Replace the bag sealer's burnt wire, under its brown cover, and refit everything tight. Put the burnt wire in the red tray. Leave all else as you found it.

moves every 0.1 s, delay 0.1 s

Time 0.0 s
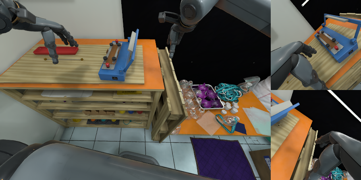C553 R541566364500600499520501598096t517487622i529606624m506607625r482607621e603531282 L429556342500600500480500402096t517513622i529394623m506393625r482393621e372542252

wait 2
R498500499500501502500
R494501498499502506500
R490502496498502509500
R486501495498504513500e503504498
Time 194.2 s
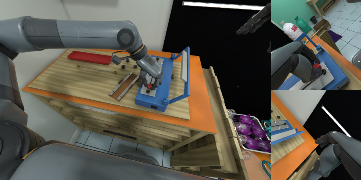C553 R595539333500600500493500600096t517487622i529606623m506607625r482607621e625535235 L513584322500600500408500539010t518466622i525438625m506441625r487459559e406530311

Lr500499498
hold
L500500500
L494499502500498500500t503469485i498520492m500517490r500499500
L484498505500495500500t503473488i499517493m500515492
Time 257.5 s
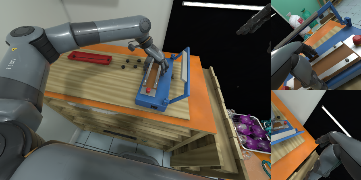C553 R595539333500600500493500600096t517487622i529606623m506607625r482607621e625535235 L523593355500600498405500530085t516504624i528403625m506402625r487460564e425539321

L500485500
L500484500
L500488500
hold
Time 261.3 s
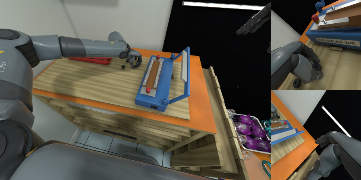C553 R595539333500600500493500600096t517487622i529606623m506607625r482607621e625535236 L498611387501600500422500437023t517472624i525433625m506432624r487460567e412539316

Lt500495500i500505500m500504501
Lt500499499i500501499m500499500
Lt500494498i500502499m500501499r500500499
Lt501489497i500504499m500503498r500500497
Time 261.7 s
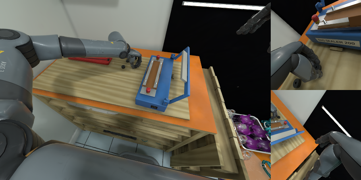C553 R595539333500600500493500600096t517487622i529606623m506607625r482607621e625535236 L498611387501600500422500437019t517471624i525436625m506435625r487460567e412539316

L500498499t501487497i500506499m500505498
L500490498500496500500t502489497r500500497
L501481495500491500500i499507498m500506498r500500497
L503473486500480500500r500500497
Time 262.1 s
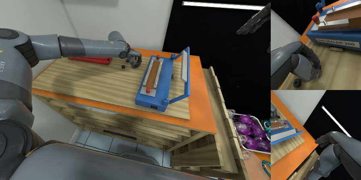C553 R595539333500600500493500600096t517487622i529606623m506607625r482607621e625535235 L498608386501600499425500434017t517468623i525436625m506435624r487460563e411537315

L506469476499469501500r500500497
L509468470500462500500t501489497r500500497
L510470467501459500500
L510473465500457500500r500499497
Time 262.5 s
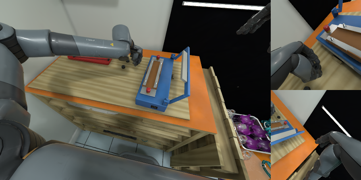C553 R595539333500600500493500600096t517487622i529606623m506607625r482607621e625535236 L500597377500600499456499410016t517469623i525436625m506435624r487460560e409533314

L511475463499456500500
L511478462499456501500e535485513
L511481460499457501500r500499499e542485513
L512485459499456501500e547478509
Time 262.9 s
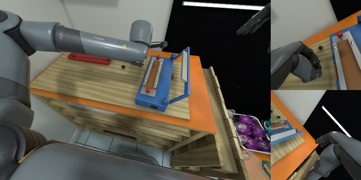C553 R595539333500600500493500600096t517487622i529606623m506607625r482607621e625535235 L505585359501600500528500404016t517469623i525436625m506435624r487459557e424526319

L512489459499456501500e551466502
L511498461499459501500e551460494
L509507466499463501500e548462489
L506514478498473501500e536475490
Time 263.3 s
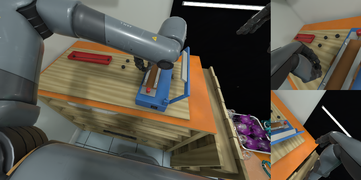C553 R595539333500600500493500600096t517487622i529606623m506607625r482607621e625535236 L509582343501600501579500439016t517469623i525436625m506435624r487458557e444511317

L503516489498483501500e524488494
L500511496499492500500e512496498
hold
hold
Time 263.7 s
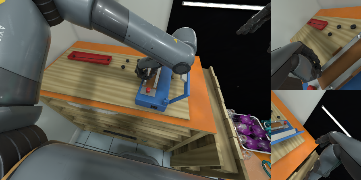C553 R595539333500600500493500600096t517487622i529606623m506607625r482607621e625535235 L510587338500600500591500458016t517469623i525436625m506435624r487458557e450508316

hold
L501501500t502487496i499508498m500507498r500499500e503498498
L502502500t502483495i499509497m500508497e505495496
Le505494496
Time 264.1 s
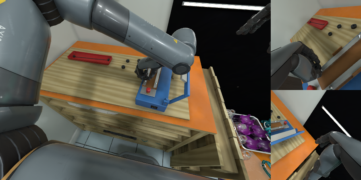C553 R595539333500600500493500600096t517487622i529606623m506607625r482607621e625535236 L511588338501600500591499458016t517469623i525437625m506436624r486457557e451507315

L500502500t502482495i499510497m500509497e504494497
L500504500t502482494e503497498
L499505500
L499506500
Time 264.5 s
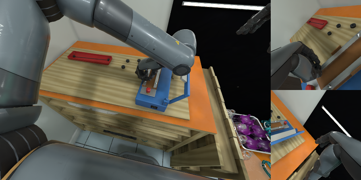C553 R595538333500600500493500600096t517487622i529606623m506607625r482607621e625535236 L511589338501600500591499458016t517468624i525437625m506436624r486457557e453505314

L500506500
hold
hold
L500501499500519500500t503479493i499511497m500510496
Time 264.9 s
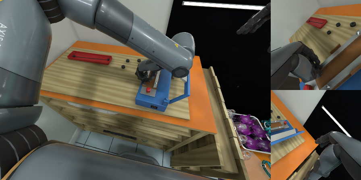C553 R595538333500600500493500600096t517487622i529606623m506607625r482607621e625535236 L511590338500600500591500458015t517468624i525437625m506436624r486457557e453506315

L500501499500539500500t503476491i499513496m500512495
L499500499500548500500t503475491e466493496
L499501499500552500500
L499501499500555500500e451500493
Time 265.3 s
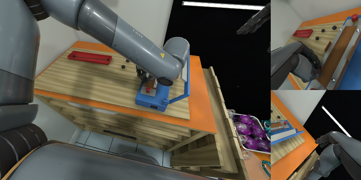C553 R595538333500600500493500600096t517487622i529606623m506607625r482607621e625535236 L511590338500600500562500422015t517468624i525438625m506436624r486457557e444504314

L499500499499555499500
L498500499499555499500e445508487
L498501499500554500500
L498501499500554500500
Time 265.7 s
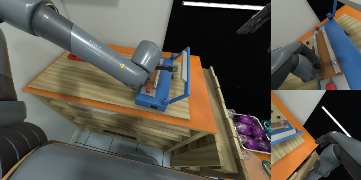C553 R595539333500600500493500600096t517487622i529606623m506607625r482607621e625535235 L511591337500600499474499404015t517468624i525438625m506436624r486457557e418507308

L498500499500552499500e467505483
L498501500500543499500e486494486
L498501500500533500500
L498500500499528500500
